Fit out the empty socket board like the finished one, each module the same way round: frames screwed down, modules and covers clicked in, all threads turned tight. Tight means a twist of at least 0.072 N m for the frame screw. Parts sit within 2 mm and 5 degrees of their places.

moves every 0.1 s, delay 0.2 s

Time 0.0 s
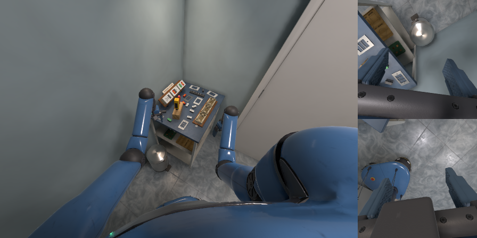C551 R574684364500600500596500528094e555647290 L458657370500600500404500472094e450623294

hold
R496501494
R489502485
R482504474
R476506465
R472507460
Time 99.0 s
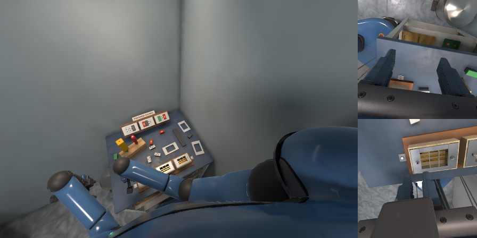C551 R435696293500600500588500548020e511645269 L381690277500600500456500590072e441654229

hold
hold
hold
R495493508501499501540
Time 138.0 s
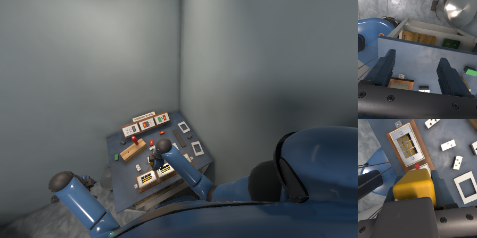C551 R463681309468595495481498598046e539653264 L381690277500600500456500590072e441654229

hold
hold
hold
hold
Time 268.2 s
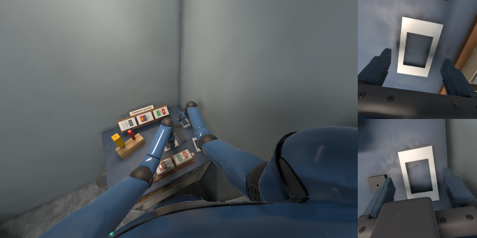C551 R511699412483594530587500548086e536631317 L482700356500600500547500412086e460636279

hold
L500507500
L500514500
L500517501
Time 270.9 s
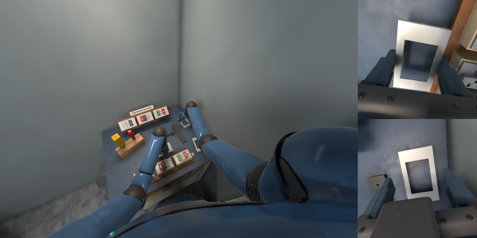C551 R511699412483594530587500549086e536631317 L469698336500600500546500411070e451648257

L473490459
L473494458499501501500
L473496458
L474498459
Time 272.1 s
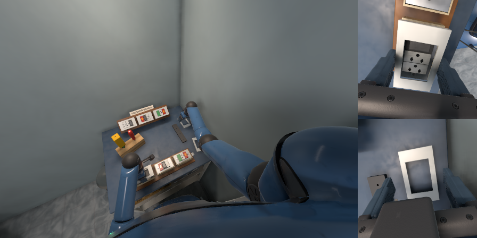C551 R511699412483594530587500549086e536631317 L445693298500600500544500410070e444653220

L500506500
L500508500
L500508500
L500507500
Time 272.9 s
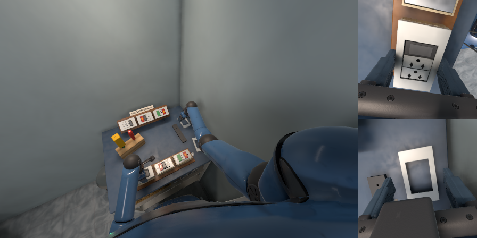C551 R511699412483594530587500549086e536631317 L445698298500600500544500410070e444653219

L500507500
L500511500
L500514500
L500515500
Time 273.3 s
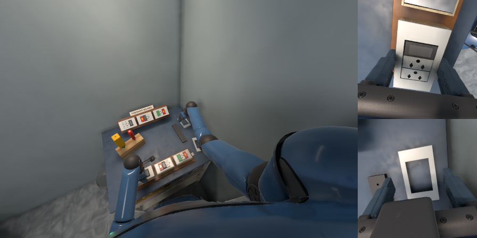C551 R511699412483594530587500549086e535631317 L444699299500600500544500410070e443653220

hold
L500511500
L500506500
L500502500
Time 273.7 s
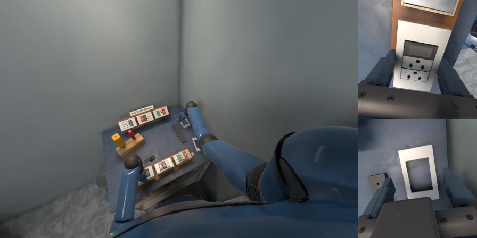C551 R511699412483594530587500549086e535631318 L444699299500600500544500410070e443653221

L500498500
L500497500
hold
hold
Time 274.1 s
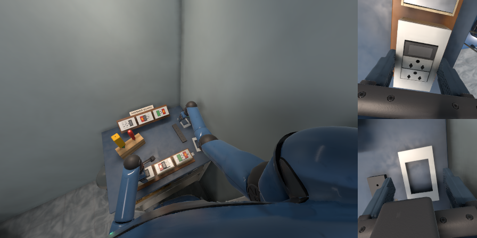C551 R511699412483594530587500549086e536631316 L445698298500600500544500410070e444653219

R500507500
R501515500
R501517500500500499500
R500516501
R500514500500500500500
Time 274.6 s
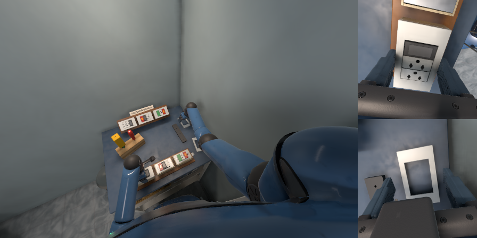C551 R511703412483594530587500549086e535629318 L445698298500600500544500410070e444653219

R500512499
R500507500
hold
hold
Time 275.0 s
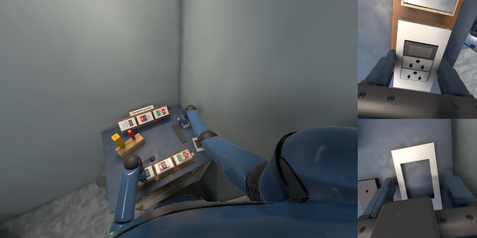C551 R511709412484594530587500549086e535627320 L445698298500600500544500410070e444653219

R501499499500500500475 L500497500500500500512
hold
hold
hold
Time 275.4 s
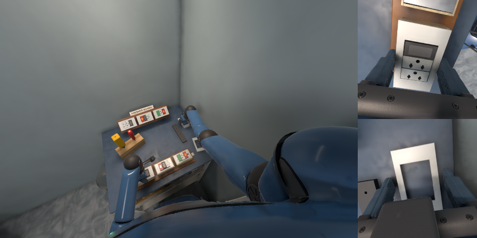C551 R511709412484594530587500549086e535627321 L445698298500600500544500410070e444653219

hold
hold
hold
hold
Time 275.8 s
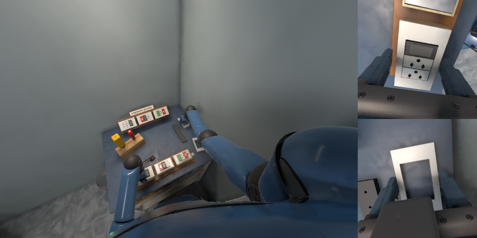C551 R511709412484594530587500549070e535627321 L445698298500600501544501410082e444653219

hold
R499492497 L495493499
R499483492500498500500 L489487499
R498480483500490500500 L476488499
R497482475500481500500 L464491498
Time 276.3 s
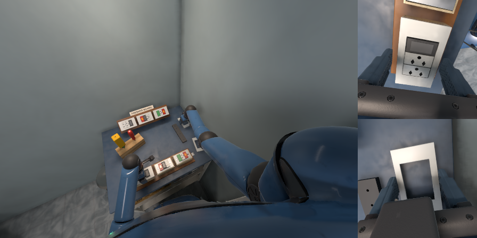C551 R511706410483594530587500550070e535630317 L442695298500600500544500410082e444653220

R496484465500476500500 L456494498
R496486456500475500500 L452497498
R496489451500477500500 L450498498
R496492450499479500500 L450498498
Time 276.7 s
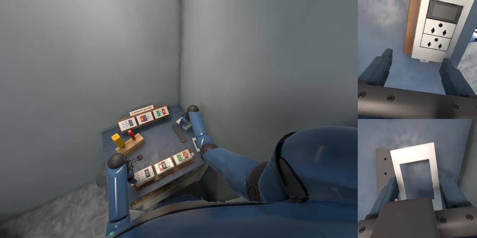C551 R509698396475594523566499575070e539641304 L424692298501600501544500410082e445654223

R495493449499477500500 L451497498
R495494449499474500500 L451497498
R496494449499473500500 L450497499
R496494449499474501500 L450498499
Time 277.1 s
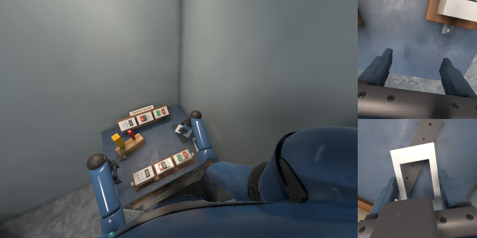C551 R508695377469594515541499591070e540647292 L405691297501600501544500410082e443654228

R496494449500477501500 L453498498
R497494449500479500500 L457498498
R497495449499479500500 L465498499
R496496450499479500500 L476498499
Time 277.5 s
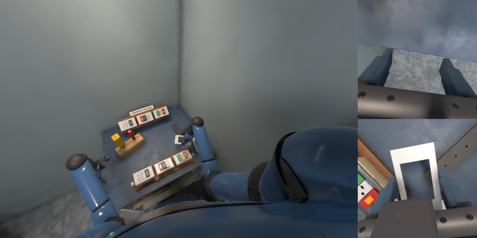C551 R506692351466594502502499600070e543652274 L382690296501600500544500410082e433652238

R497498454500477500500 L488498500
R499500459499476500500
R500502473499481500500
R500504486500487500500 L500500500
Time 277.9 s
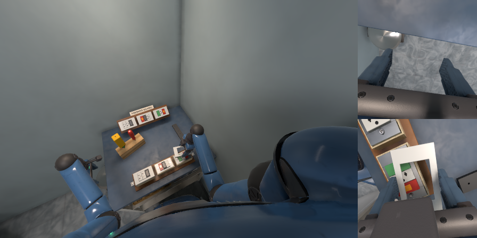C551 R505691331468594490468500595070e546654263 L376690296500600500544500410082e430652241

R499503495500493500500
R499501498499497500500
R500500500
hold
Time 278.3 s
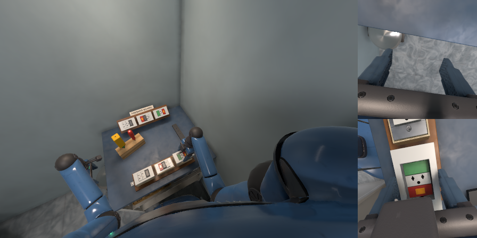C551 R504692327469594485456500590070e546654262 L375690296500600500544500410082e430652241

hold
hold
R500502499
R500505499
R500507500
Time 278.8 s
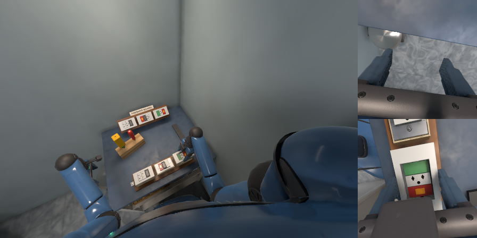C551 R504692327469594485456500590070e546654262 L375690296500600500544500410082e430652241

R501508500
R501508500
R500506500
R500503500
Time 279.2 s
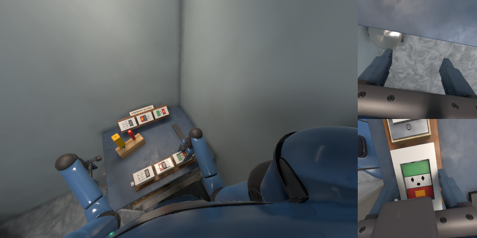C551 R505696327469594484456500590070e546654261 L375690296500600500544500410082e430652241

hold
hold
R500504499
R500507499
R500511499
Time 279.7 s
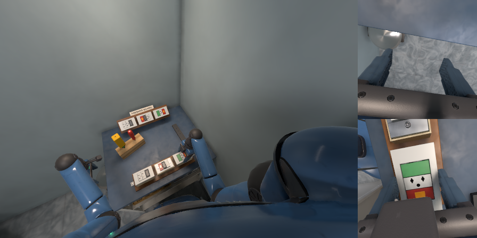C551 R505697327469594485456500590070e546654261 L375690296500600500544500410082e430652241

R500514499
R500516499 L500500502499500500500
hold
R500511499
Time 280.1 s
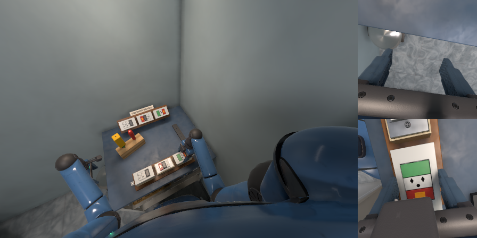C551 R505697329469594485456500590070e546654262 L375690296500600501544500410082e430652242

R500507499
R500502499
R500498499
R500497499
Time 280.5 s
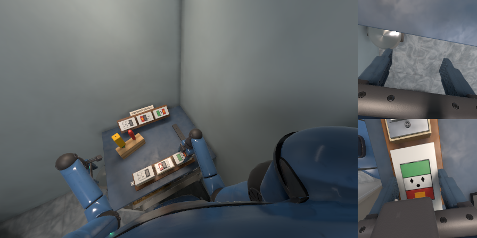C551 R505697328469594485456500590070e546654261 L375690296500600500544500410082e430652242

hold
hold
hold
R500499499
hold
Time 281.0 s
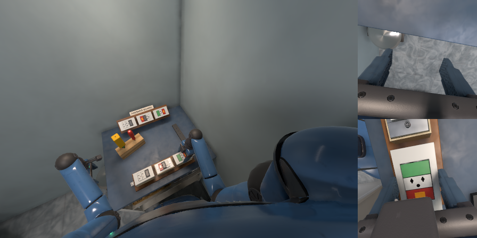C551 R505697327469594485456500590070e546654260 L375690296500600500544500410082e430652241

hold
hold
hold
L500500499
hold
hold
R500500500500500500512
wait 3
R500499500500500500508
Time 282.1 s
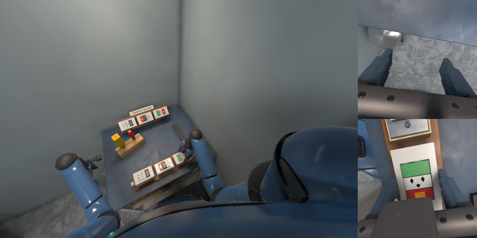C551 R505697327469594485456500590071e546654261 L375690296500600500544500410082e430652241

R500495500500501500500
R501490500500503499500
R506490505500510498500
R512494512501518497500
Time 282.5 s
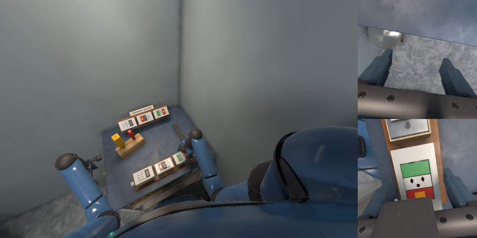C551 R505696327469594485457500590086e546654261 L375690296500600500544500410082e430652241

R516498517502524496500
R519499519501528494500
R521500520500530494500
R521500520500531494500
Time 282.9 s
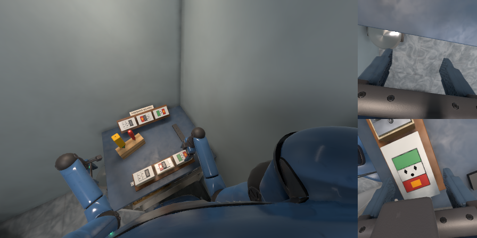C551 R510693333472596496485500599086e546654260 L375690296500600500544500410082e430652241

R521499520499532493500
R521499520499532493500
R522500519498532494500
R522499518497532494500
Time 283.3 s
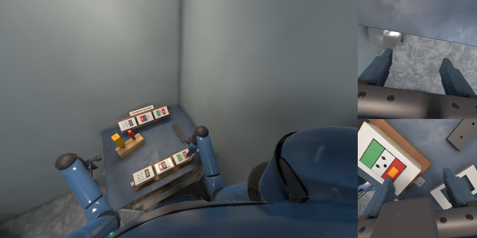C551 R518693341480598505527501596086e546654262 L375690296500600500544500410082e430652241

R521499518496532495500
R521499518495532495500
R521500517495532496500
R520501516495531496500
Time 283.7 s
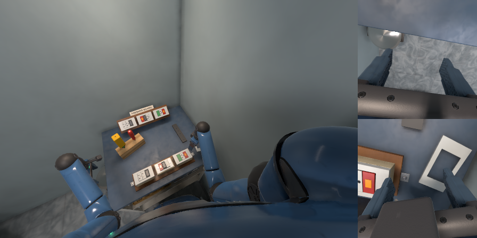C551 R529693350493600507574500567086e545653271 L375690296500600500544500410082e430652241

R516503513496525497500
R511505509497518498500
R506510504498510499500
R502515501499504500500
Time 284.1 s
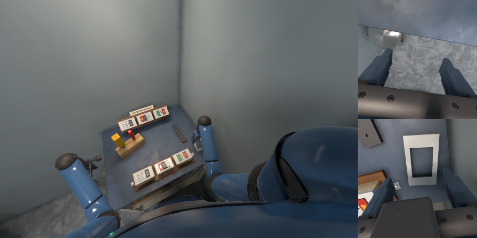C551 R537694356500600501595500531086e545651278 L375690296500600500544500410082e430652241

R500513500
R500507500
R500503500
hold
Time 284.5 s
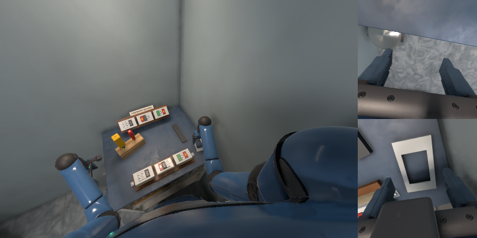C551 R538699357500600499597500525086e545651279 L375690296500600500544500410082e430652241

hold
R500500500
R500507500
R500514500
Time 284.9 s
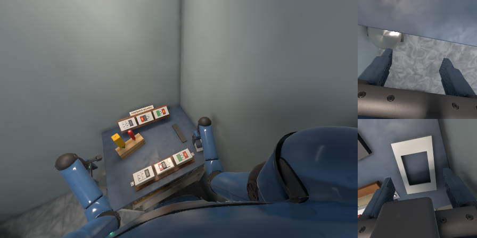C551 R538700357500600500597500525086e545651278 L375690296500600500544500410082e430652241

R500516500
R500516500
R500515500
R500513500
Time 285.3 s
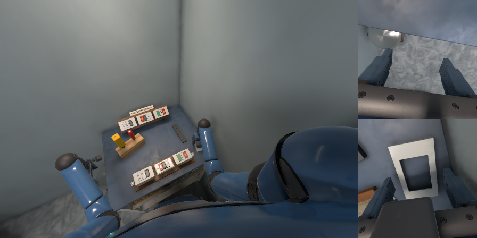C551 R538707357500600499597500525086e545651278 L375690296500600500544500410082e430652241

R500507499
hold
hold
R500500500501500500475
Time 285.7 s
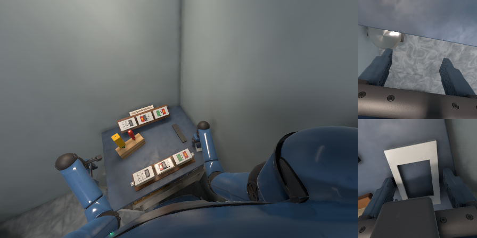C551 R538710357500600500597500525086e545651278 L375690296500600500544500410082e430652241

hold
hold
hold
hold
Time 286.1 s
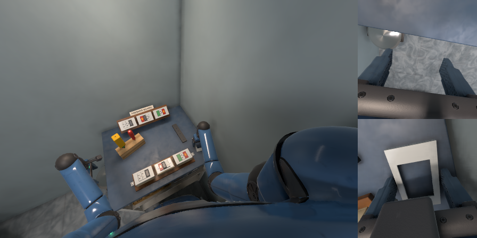C551 R538710357500600500597500525071e545651277 L375690296500600500544500410082e430652241

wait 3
R499489500
R498477499
R493469495
R488466491499501500500
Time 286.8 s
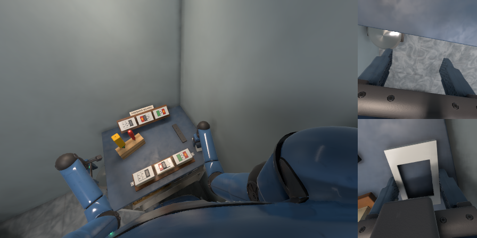C551 R538707357500600501597500525070e545651277 L375690296500600500544500410082e430652241

R480471485499511500500
R473480481500522500500
R467490476500526500500
R462496473499526501500
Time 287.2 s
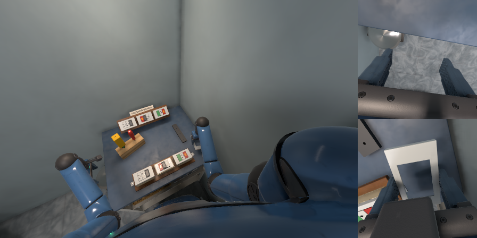C551 R532695353500600500598500518070e544652276 L375690296500600500544500410082e430652241

R460498472500526501500
R460498471500525501500
R460498471500525501500
R460499471499525501500
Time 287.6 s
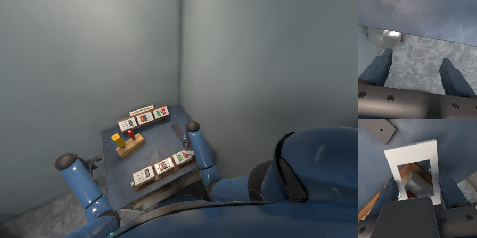C551 R514692341501600501597499474070e543653268 L375690296500600500544500410082e430652241

R460498472499523501500
R460498472500521500500
R460499472500519500500
R460500472500519501500
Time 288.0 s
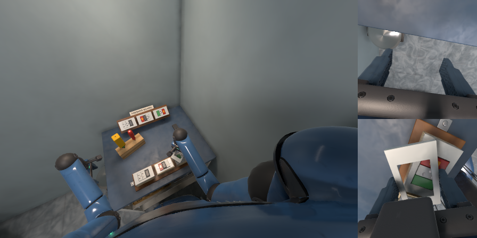C551 R499691330500600500583500445070e542653265 L375690296500600500544500410082e430652241

R463502474500522501500
R468503478499523501500
R478504486499518501500
R489505493500513501500
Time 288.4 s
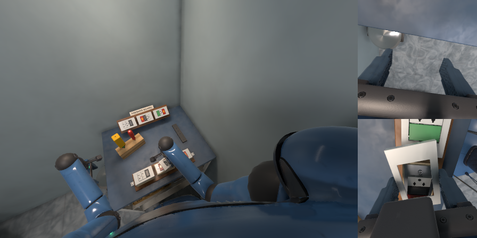C551 R480692316501600500559500419070e538653265 L375690296500600500544500410082e430652241

R495503497500507501500
R498501499500503500500
hold
R500500500
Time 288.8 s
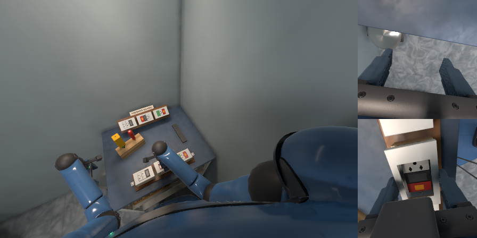C551 R475693313500600500545500411070e537653265 L375690296500600500544500410082e430652241

hold
hold
R500503499
R499506499
R499507500
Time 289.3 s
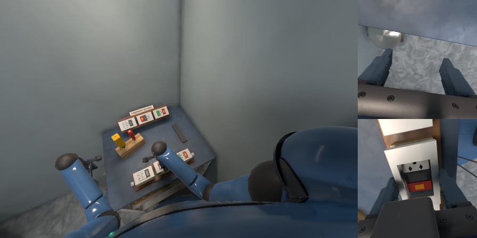C551 R475694313500600500544500410070e537653265 L375690296500600500544500410082e430652241

R500507500
R500507500
R500506500
R500503500
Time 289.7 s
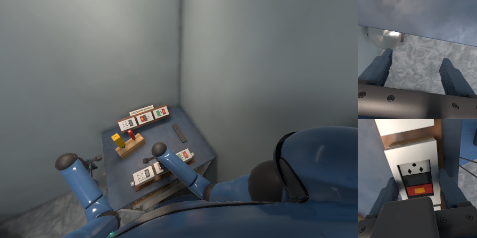C551 R475697313500600500544500410070e537653265 L375690296500600500544500410082e430652241

R500501500
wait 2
R500503500
R500507500
R500511500
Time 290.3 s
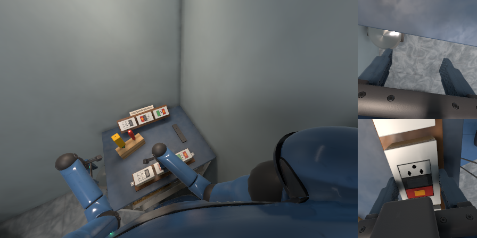C551 R475698313501600500544500410070e537653265 L375690296500600500544500410082e430652241

R500514500
R500516500
hold
R500511500
